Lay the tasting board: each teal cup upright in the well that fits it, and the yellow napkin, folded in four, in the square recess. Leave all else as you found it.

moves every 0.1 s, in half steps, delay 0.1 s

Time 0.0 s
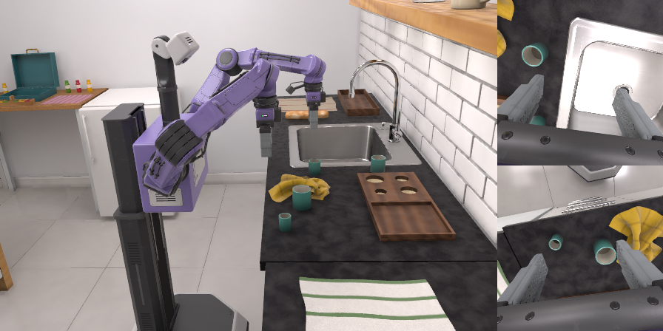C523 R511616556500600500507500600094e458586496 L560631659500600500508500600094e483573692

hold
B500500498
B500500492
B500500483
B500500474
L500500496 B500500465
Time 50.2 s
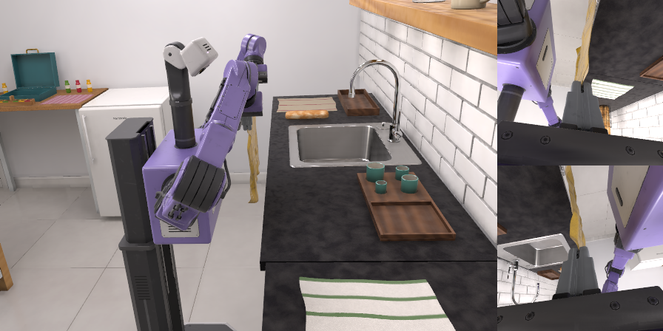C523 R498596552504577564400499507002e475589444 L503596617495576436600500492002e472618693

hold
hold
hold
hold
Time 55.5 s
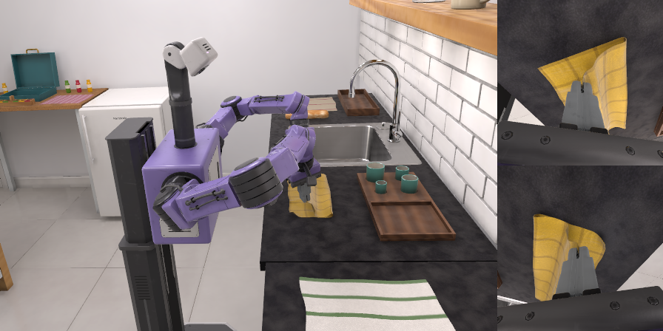C523 R537658552509597524409518462002e502597459 L543658617504596473582481446002e483620691

R456584503451448511524e552500587 L455584509551552502524
R472562501465462512500 L473562507539538506500
hold
hold
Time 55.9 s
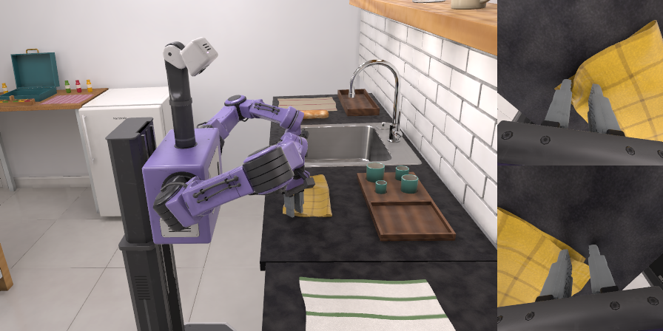C523 R531669552502600502421503439026e509596471 L537669619501600497566497425026e487619689

R496498500 L496498498
R498462502498504500500 L500460496500502500500
R499426508500514500528 L505426491500506500528e511478491
R498416520500538500500 L518416478500514500500
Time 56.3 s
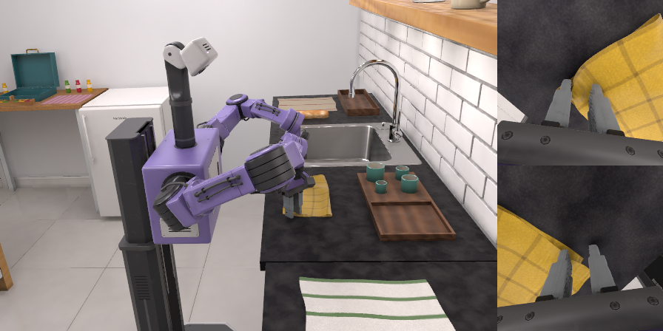C523 R530668553501600500422500437028e510596473 L536668619500600500564500423031e489618688

R494428533502564500500 L528428465500522502500
R491452545502588500500e471438549 L539450451500530502500
R492466551504604500500e470440560 L548466444498534502500
R492474555504610500500e469442566 L550474440498536502500
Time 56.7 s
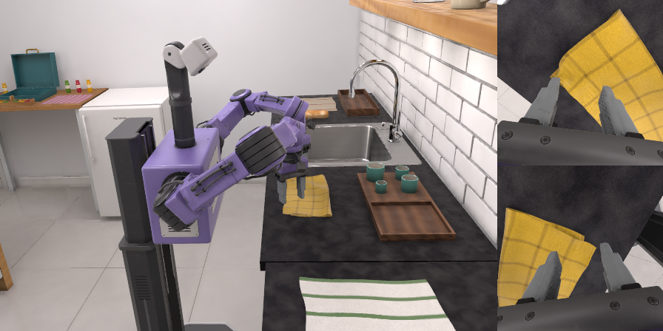C523 R529658557501600500407501464054e506587477 L540658614499600500555501416054e494612685

R490476555504612498500e463442568 L550476438498538502500
R490476557504614498500e460442573 L548478438498538502500
R492478555504614498500e458446575 L548478438498538502500
R498480557504614498500e456452579 L546482439498538502500
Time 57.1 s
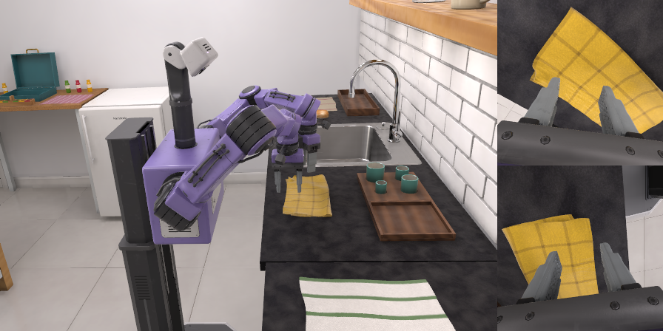C523 R528654566502600501402502521054e501578487 L548654605498600500538501407054e503608677

R502484556504614500500e455458581 L542484439498538502500
R506486556504614500500e455466583 L536486440498538500500
R512488553504614500500e457472583 L530488442498538500500
R516488553504614498500e459480585 L526490443498536500500
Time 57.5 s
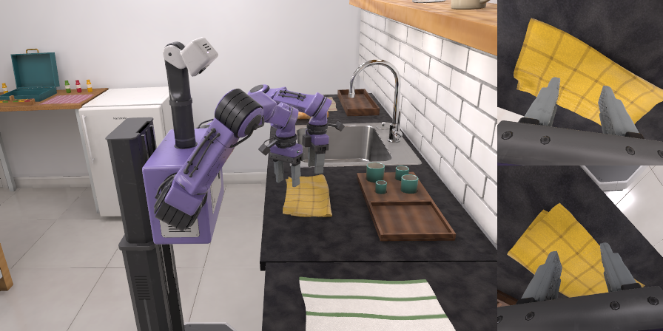C523 R528652574503600501430502572054e494571499 L554652596496600500519501402054e511605668

R516490553504614498500e463488583 L524492441498536502500
R518490554504612498500e478498573 L524492441498536502500
R516492551504608498500e496510557 L522492443500536502500
R512494539502580498500e508512535 L517494458500528500500
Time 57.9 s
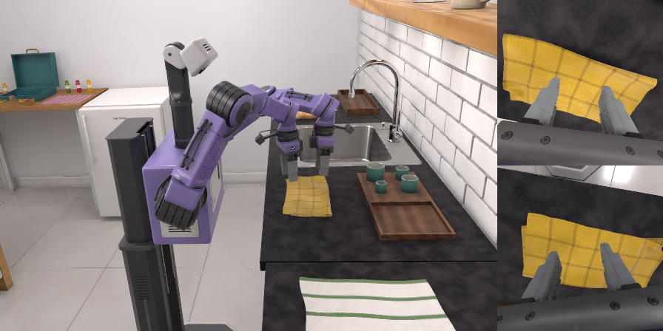C523 R530650582504600500481501598054e489569511 L558650588495600500500500400054e517605660

hold
R503498510500522500500
hold
hold
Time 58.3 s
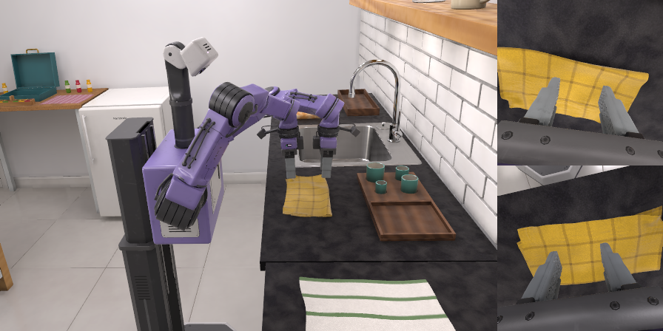C523 R532650586505600499509501600054e490570516 L559650583495600501490500400054e520605655

hold
R499540506 L499538506
R497578512502500500500 L497576512
R496612519e539536526 L496610517500500502500
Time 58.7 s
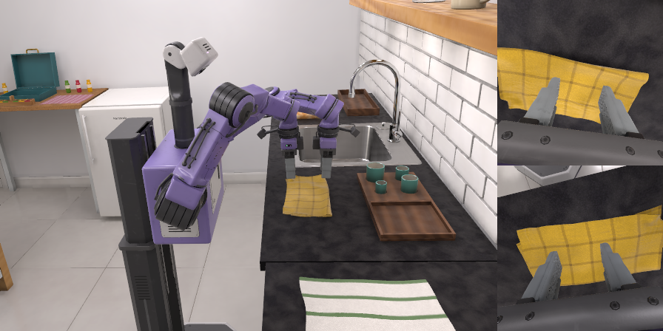C523 R532651586505600499510500600054e490570516 L559651583495600501490500400054e520605655

R496620523e553546520 L498618520
R498598516e551544510 L498598514
R497570510e541536506 L499570506
R496540504502500498500e524520499 L498538502
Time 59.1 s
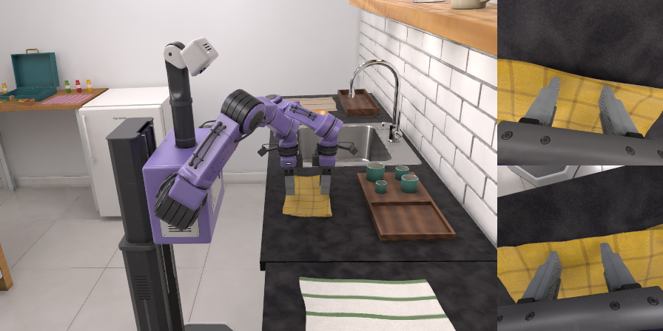C523 R531668589504600499510500599054e496576520 L559668586494600501490500400054e521613659

L498518500
hold
R500504500
hold
